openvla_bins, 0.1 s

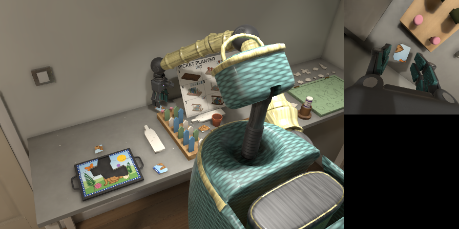R -68 -77 1675, 1 78 63, -62 50 -61, 60. Base. Camera 1057, -1 -78 -63

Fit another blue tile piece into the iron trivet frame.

127 133 133 128 128 128 126 128 128 128
